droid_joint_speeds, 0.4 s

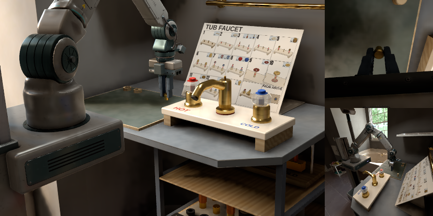R joints -19 45 -9 97 11 39 -2, 588 117 59, 0 0 -100, 10 -99 0, 18. Torso joints 568. Base. Camera -558 -961 496, 69 66 -30, 68 -73 -4

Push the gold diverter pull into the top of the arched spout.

[0.23, -0.39, -0.06, 0.19, -0.05, 0.19, -0.19, 1.00, 0.000, 0.000, 0.000, 0.000]
